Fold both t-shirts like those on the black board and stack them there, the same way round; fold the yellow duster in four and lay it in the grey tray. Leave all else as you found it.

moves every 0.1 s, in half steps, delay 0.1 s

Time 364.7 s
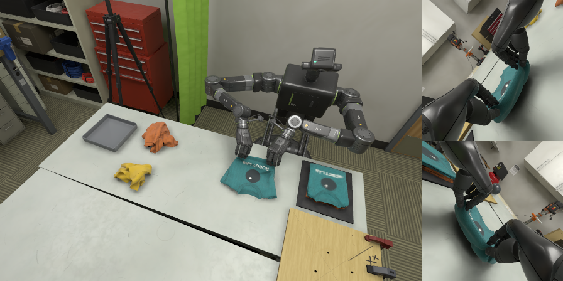C547 R552735448490594467519470407000t517540625i521554627m502549626r488547622l472549609e512702554 L584735438490594467570530565002t516464625i522446627m505447627r487453622l472451610e682699445

R509528524 L507528522e498518500
R507528524 L507528524e498518500
R509528524 L507530524e498518500
R507530522 L507528524
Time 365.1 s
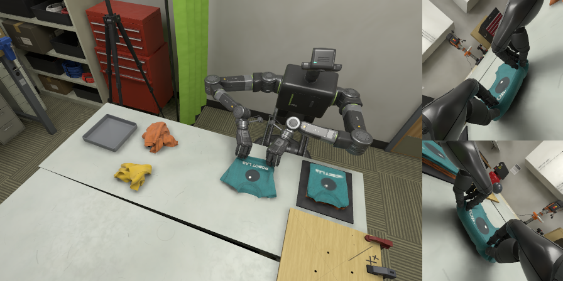C547 R553741453490594467519470407000t517540625i521554627m502549626r488547622l472549609e511704558 L585741443490594467570530565002t516464625i522446627m505447627r487453622l472451610e681702445

R507526522 L507526522
R505518516 L507516516
hold
hold
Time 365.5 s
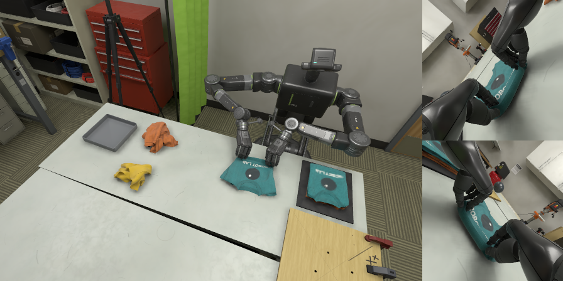C547 R554745456490594467519470407000t517540625i521554627m502549626r488547622l472549609e511705561 L585745446490594467570530565002t516464625i522446627m505447627r487453622l472451610e681705445

hold
L502498500
hold
R504496500 L504498500
hold
R504496500 L506498498
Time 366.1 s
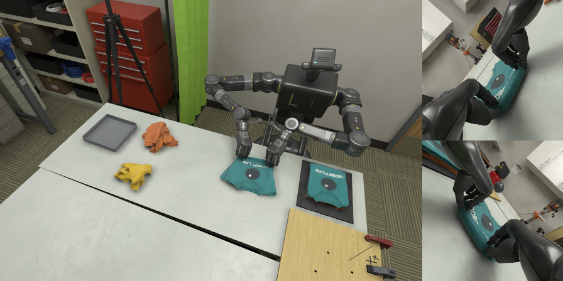C547 R554745456490594467519470407000t517540625i521554627m502549626r488547622l472549609e511705561 L586746446490594467570530565002t516464625i522446627m505447627r487453622l472451610e681705445

L504498500
hold
hold
R502496502t502531485i498482492m503491495r500502500l500502500 L502496502500500502500t503468485i497519491m500510494r500498500l500499500
R502496504t500514493i499496498m502503498r499509501l498508501 L504496504t501484493i499506497m499500497r500489501l497491501
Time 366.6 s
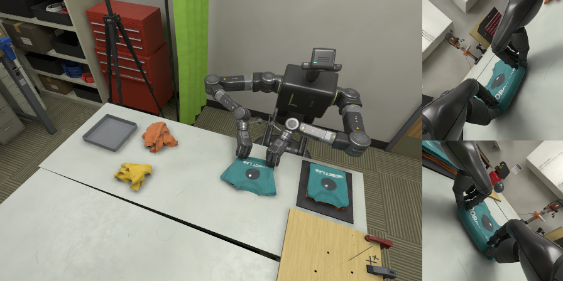C547 R554745456490594467519470407000t517540625i521554627m502549626r488547622l472549609e511705561 L586746446490594467570530565002t516464625i522446627m505447627r487453622l472451610e681705445

R504496506t499491499i501510499m501514500r499517501l498518501 L504496506t499505499i499490500m499489500r498480501l498483501
R504496506t499481500i503515500m501519500r500518500l501518500 L504496506t499515500i497483499m500486499r499479500l501478500
R504496506t499478500i502516499m502516499l502516499 L502494506t499518500i498483498m500487498r501486500l502484499
R504494506t499486500i501510499m501511499r501508499 L502494506m500490499r502492499
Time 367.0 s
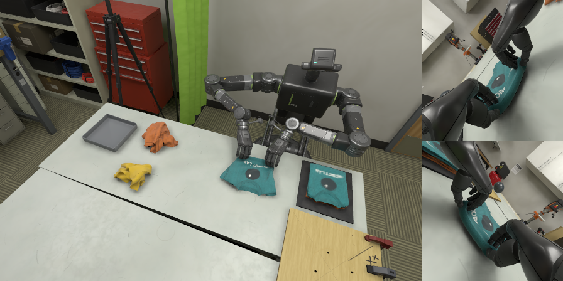C547 R554745457490594467519470407013t515534624i521563626m503561626r487562623l471565610e511705561 L586745447489594467570530565015t515468624i522438626m504437626r486435622l470435611e681705445

Rt500496499i500503499r500507499l500505500 L502494506t500504500i499496500m500495500l501497499
R504494504t500501500 L504496506i500501500
R504496506r500503500 L504496506
R502494506 L504494504t500499500
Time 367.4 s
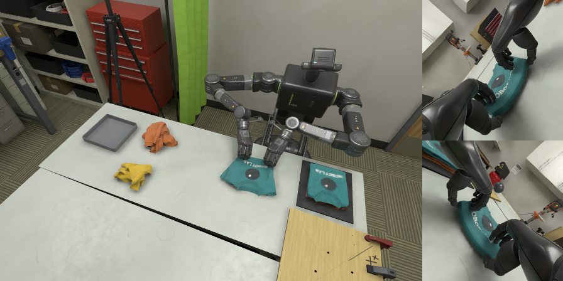C547 R554745457490594467519470407036t515521624i521572625m504572625r487572621l472574609e511705562 L586745448489594467570530565037t515479624i521427625m504428625r488427621l473426609e681705445

R500486506504500500500 L506486504504500498500
R500476506508500498500 L506476504508500496500
R500468508508500496500 L508468504510500496500
R500468508510500496500 L508468504510500498500
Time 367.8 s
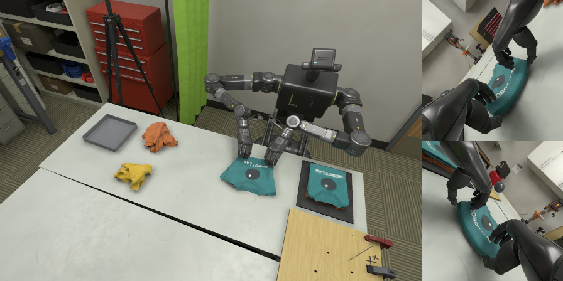C547 R554743459490595470519472406035t515522624i521572625m504572625r488573622l472574610e511704562 L587743448490595470570528566036t515479624i521428625m504428625r488427621l473426609e681704445

R498468508510500496500 L510470504508500498500e504478498
R500470508510500498500e500482492 L508470504508500496500
R498470508510500498500 L508468504510500496500
R500468506508500498500 L510468502510500496500
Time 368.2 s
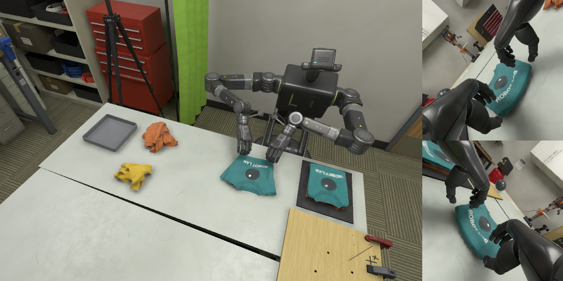C547 R554737460493597476519478404035t515522624i521572625m504572625r488573622l472574610e511702562 L588737449492597476571522567036t515479624i521428625m504428625r488427621l473426609e682700445

R502472494510506496500 L526464491510504496500
R507474480510510494500 L543460476510506496500
R509476472512514495500 L554456465512508497500
R509476470512514495500 L554458465512508497500
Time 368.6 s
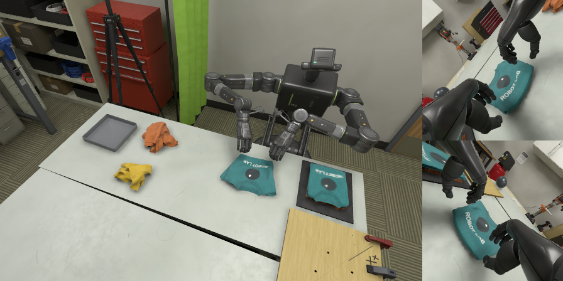C547 R554732460494598483515484402035t515522624i521572625m504572625r488573622l472574610e511699558 L592731448495598483573516567036t515479624i521428625m504428625r488427621l473426609e687697444

R507476472510516496500 L552456466512508497500
R507476472510516496500 L552456466510508496500
R507476472510516496500 L554456465510510494500
R509476472510514494500 L554458465512510495500e550482504
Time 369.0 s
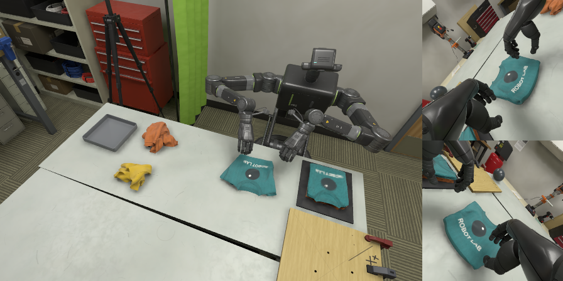C547 R555728454496600491504491400035t515522624i521572625m504572625r488573622l472574610e513697548 L602723441496599491576509564036t515479624i521428625m504428625r488427621l473426609e699694443

R507476472510514494500 L554456467512508497500
R507478474510514496500 L552458468510508496500
R507486482 L535472480
R504492492502504500500 L514488493504502498500
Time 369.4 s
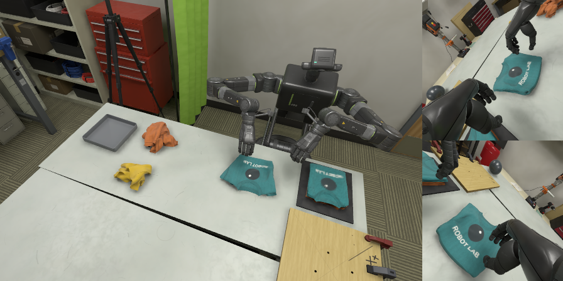C547 R556724449500600499494499400035t515522624i521572625m504572625r488573622l472574610e515694538 L613715434499600498580502559036t515479624i521428625m504428625r488427621l473426609e708691444

hold
L500498502500500500500
hold
R504502498500502500500t500494500i500506500m500506500r500506500l500507500
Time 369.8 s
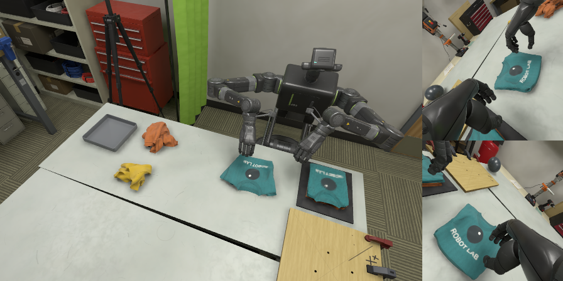C547 R556723448500600500493500400035t515522624i521572625m504572625r488573622l472574610e516693537 L614713433500600500581500559036t515479624i521428625m504428625r488427621l473426609e709691444

R510512493498506500500t500488500i500512500m500511500r500512500l501509500 L502498502
R513522487498508500500t500483500i500516500m500516500r500514500l501515499
R515524483498510500500t500482500i500517500m500517500r500516500l500515497
R515522483498510502500t500483500i500515500m500517500r500517500l500515495
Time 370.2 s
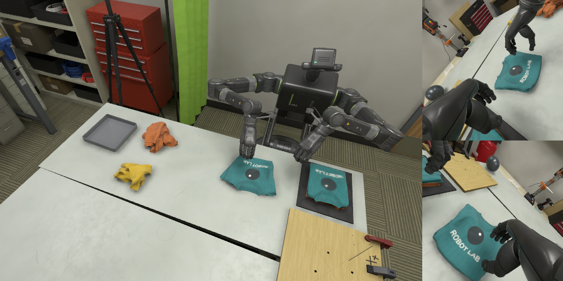C547 R558726446500600499489499401057t515511624i521583625m504583625r487583622l473585610e516694535 L614714433500600500581500559036t515479624i521428625m504428625r488427621l473426609e709691444

R517522483496510502500t500487500i500510501m500513500r500514500l499511495
R517524485496510502500t500492500l500506498
R517524485496510500500i500504500
R515522485496510500500e509504478
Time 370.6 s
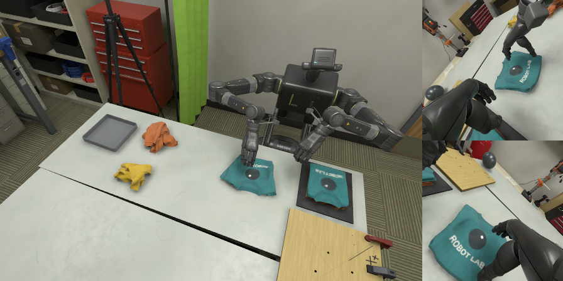C547 R560731442499600497483497402093t515493624i521600626m504601625r487601622l472600604e518696531 L614713433500600500581500559036t515479624i521428625m504428625r488427621l473426609e709691444

R515524483496510500500l500501500
R515522483496510502500
R515522483498510502500
R513522489498508502500
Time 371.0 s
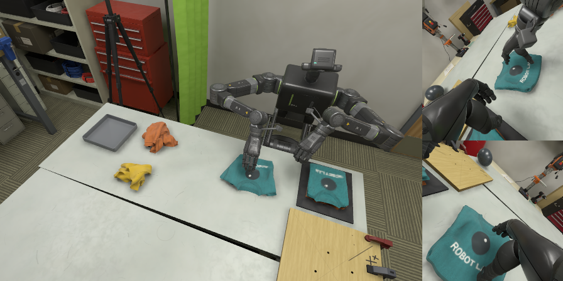C547 R563736439499600495476495403095t515492624i521602626m504602625r487602622l472601604e519697527 L614714433500600500581500559036t515479624i521428625m504428625r488427621l473426609e709691444

R506522494
R504522498
R502520498
R504522500
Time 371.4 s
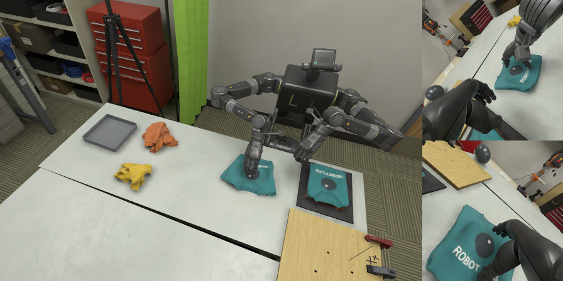C547 R564740437498600494472494404095t515492624i521602626m504602625r487602622l472600605e521699524 L614713433500600500581500559036t515479624i521428625m504428625r488427621l473426609e709691444

R502520500
R504522500
R502522498
R504520498
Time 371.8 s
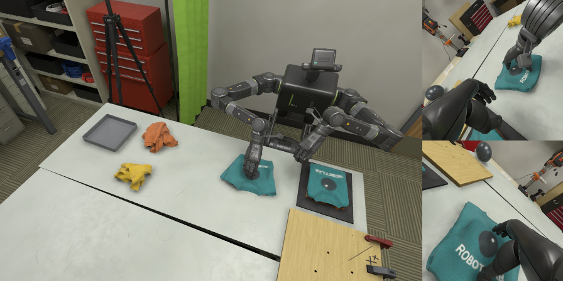C547 R564745436498600494473494404095t515492624i521602626m504602625r487602622l472600605e521702524 L614713433500600500581500559036t515479624i521428625m504428625r488427621l473426609e709691444

R502520500
R502516500
R502508502
hold
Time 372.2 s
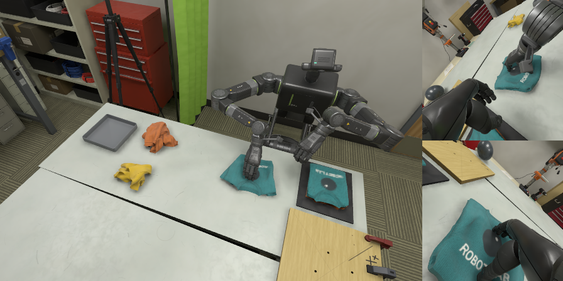C547 R565749436498600494473494404095t515492624i521602626m504602625r487602622l472600605e521704524 L614713433500600500581500559036t515479624i521428625m504428625r488427621l473426609e709691444

R502502502
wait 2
R500500502500492500500t501501500
R498500502498482500500e493496514
R496500502498476500500
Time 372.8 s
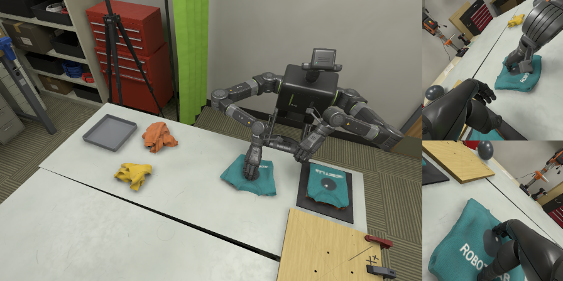C547 R565749436498600495474494404095t515491624i521602626m504602625r487602622l472600605e521704524 L614714433500600500581500559036t515479624i521428625m504428625r488427621l473426609e709691444

R496500502498474500500
R498502504500474500500
R496500504500474500500t499501501
R496500502500474500500
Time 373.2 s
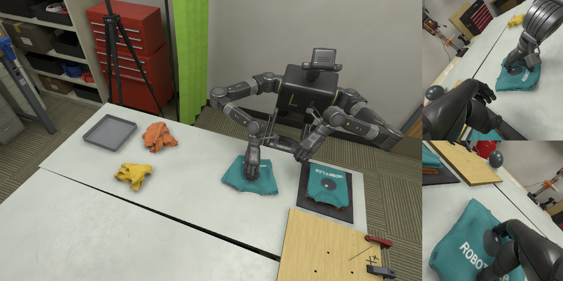C547 R564749436500600494490494401095t516491624i521602626m504602625r487602622l472600605e519703527 L614714433500600500581500559036t515479624i521428625m504428625r488427621l473426609e709691444

R496500502498474500500
R496500502498474500500
R496500504498476500500t498502500
R496502502498476500500
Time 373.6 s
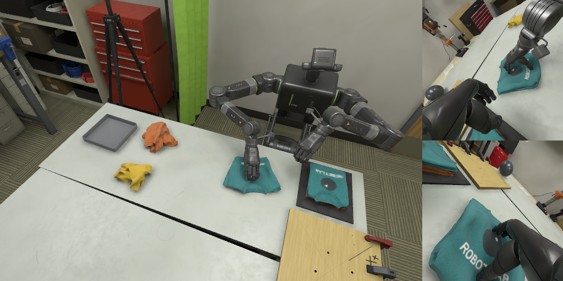C547 R564749436501600494507494400095t516491624i521602626m504602625r487602622l472600605e518703530 L614714433500600500581500559036t515479624i521428625m504428625r488427621l473426609e709691444

R498502502498474500500
R498500502500474500500
R496500502500474500500
R496500502500474500500
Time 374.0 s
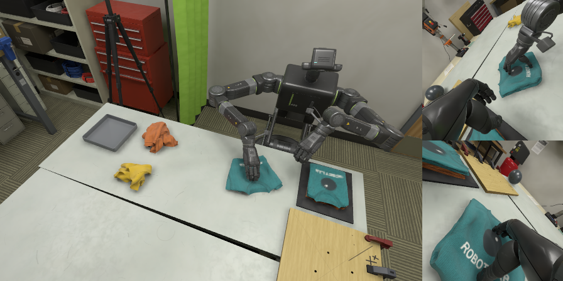C547 R563749436502600494523494403094t515492624i521602626m504602625r487602622l472600605e518704531 L614713433500600500581500559036t515479624i521428625m504428625r488427621l473426609e709691444

R496502502498474500500e500500502
R498500504498474500500t499502500
R498500504498474500500
R498502502500474500500t499503500
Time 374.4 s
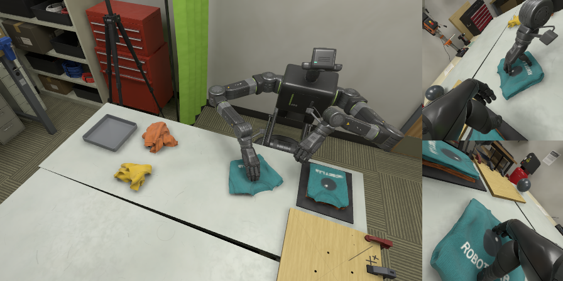C547 R562749436502600495540494408094t515493624i521602626m504602625r487602622l472600605e517703531 L614713433500600500581500559036t515479624i521428625m504428625r488427621l473426609e709691444

R498502502500474500500
R496500502500474500500t499503501
R496500502498474500500
R498500502498476500500
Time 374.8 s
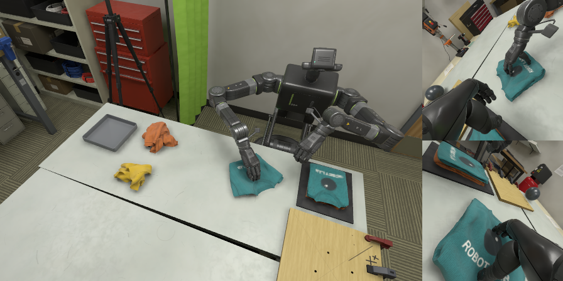C547 R562749436503600495555494416092t515495624i521602626m504602625r487602622l472600605e518705531 L614714433500600500581500559036t515479624i521428625m504428625r488427621l473426609e709691444

R498502502500476500500
R498502502500474500500t499501500
R498502502500474500500
R498502502498474498500
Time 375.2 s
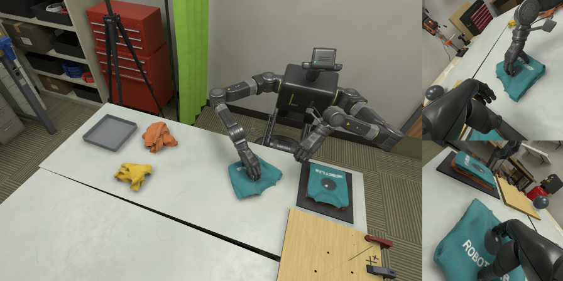C547 R561749436504600496567494426091t515495625i521602626m504602625r487602622l472600605e519706529 L614713433500600500581500559036t515479624i521428625m504428625r488427621l473426609e709691444

R498502502498474498500
R498502502500474500500
R498502502500474500500
R498502502500474500500e511502481
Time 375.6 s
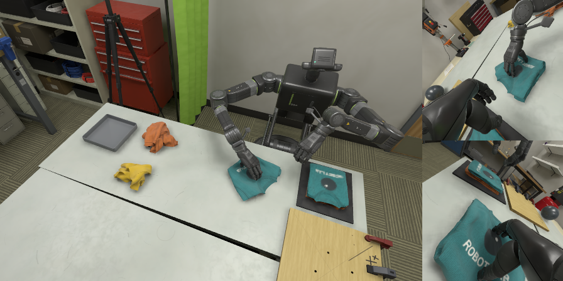C547 R560749437505600496579494439091t515495624i521602626m504602625r487602622l472600605e520708526 L614713433500600500581500559036t515479624i521428625m504428625r488427621l473426609e709691444

R498502502498474498500
R498500502500474500500
R498502502500474500500
R498502502500472500500
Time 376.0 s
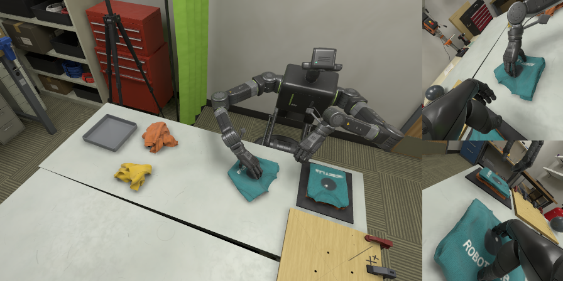C547 R560749437505600497588494453091t516495624i521602626m504602625r487602622l472600605e522708522 L614713433500600500581500559036t515479624i521428625m504428625r488427621l473426609e709691444

R498502504498474498500
R498500504500474498500
R498500502500476498500
R500490500500482500500
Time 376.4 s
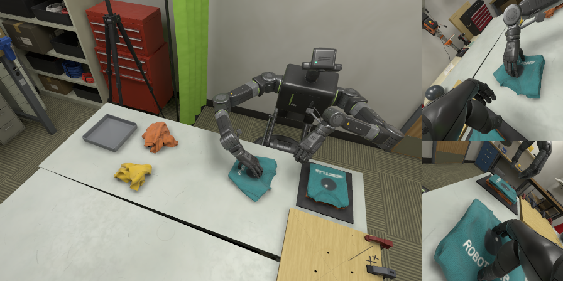C547 R559749437506600498595494468091t515496624i521602626m504602625r487602622l472600605e525709519 L614713433500600500581500559036t515479624i521428625m504428625r488427621l473426609e709691444

R500478502
R502468502
R502466502t500498500
R502466502t500496500e502482494
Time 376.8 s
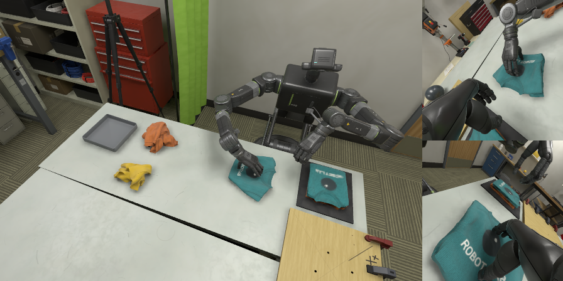C547 R559746437506600499597494475091t515496625i521602626m504602625r487602622l472600605e526707516 L614714433500600500581500559036t515479624i521428625m504428625r488427621l473426609e709691444

R504466502e500480496
R520464509
R535460518500500502500
R545458524502500504500
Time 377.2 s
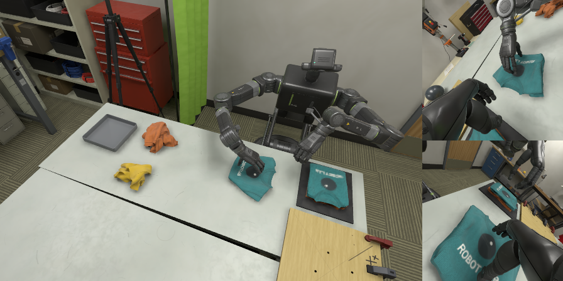C547 R560740437506600499597494476095t514492624i521602626m504602625r487602622l472600605e525704516 L614714433500600500581500559036t515479624i521428625m504428625r488427621l473426609e709691444

R547458524502500506500
R547462524
R547460522500500504500
R545460524502500504500
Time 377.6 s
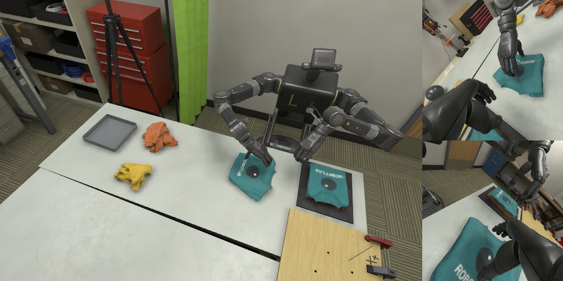C547 R568733442503600499597497476095t514492624i521602626m504602625r487602622l472600605e525701517 L614713433500600500581500559036t515479624i521428625m504428625r488427621l473426609e709691444

R545462522502500504500
R529474515
R514488507
hold
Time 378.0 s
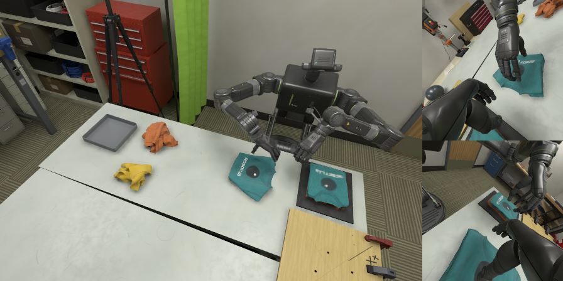C547 R576726445500600500597500475094t515492624i521602626m504602625r487602622l472600605e525697517 L614713433500600500581500559036t515479624i521428625m504428625r488427621l473426609e709691444

hold
hold
R504498502 L504498502
L506498502 B501498500
R506498500 L508498500 B501497501
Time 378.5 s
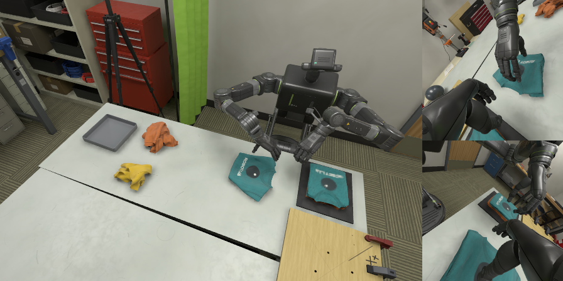C547 R577726445500600500597500475094t515492624i521602626m504602625r487602622l472600605e525697517 L615714433500600500581500559036t515479624i521428625m504428625r488427621l473426609e709691444

R508498500 L508498500 B501496501
R510498502 L508498500 B501495501
R512496505e502494498 L512496503 B502494501
R512498503 L512498503 B502493501
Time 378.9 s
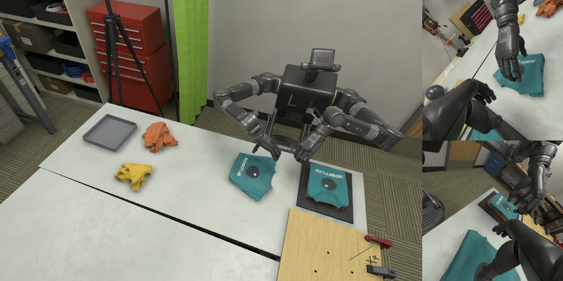C547 R577726445500600500597500476094t515492624i521602626m504602625r487602622l472600605e524697516 L615713433500600500581500559036t515479624i521428625m504428625r488427621l473426609e709691445

R514498501 L514498503 B502493501
R518500503 L516498501500502500500 B502492502
R520498503500502500500 L518498501 B503491502
R520498503 L520498501 B503490502
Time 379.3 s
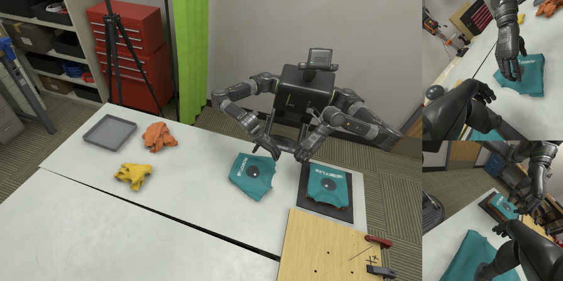C547 R577726445500600500597500476094t515492624i521602626m504602625r487602622l472600605e521697516 L615713433500600500581500559036t515479624i521428625m504428625r488427621l473426609e709692445

R520498501 L520498501 B503489502
R522498503 L522498501 B503488502
R524496503 L524498503 B504488502
R524498503500502500500 L524498503500502500500 B504487502
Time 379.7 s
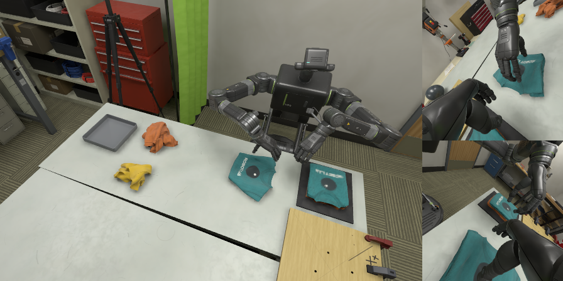C547 R577726445500600500597500476094t515492624i521602626m504602625r487602622l472600605e518697514 L615714433500600500581500559036t515479624i521428625m504428625r488427621l473426609e709692447

R526498501 L526498501 B504487503
R528498503 L526498501 B504486503
R528496503 L528498501 B504485503
R530498503 L528498501 B504484503
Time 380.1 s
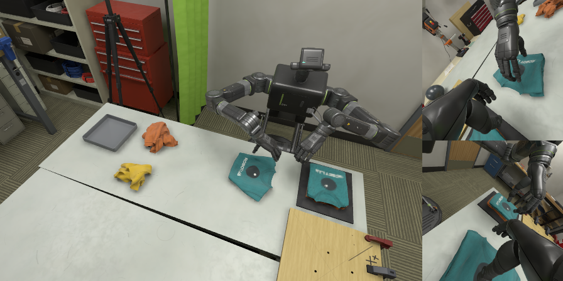C547 R577726445500600500597500476094t515492624i521602626m504602625r487602622l472600605e514696512 L615713433500600500581500559036t515479624i521428625m504428625r488427621l473426609e709693449

R528498503498502500500e508494490 L528498501500502500500 B504484503
R530498503e508492490 L530496501 B505484503
R532496504500502500500 L532498502500502500500 B505484503
R532500504 L530498501e525500511 B505484503
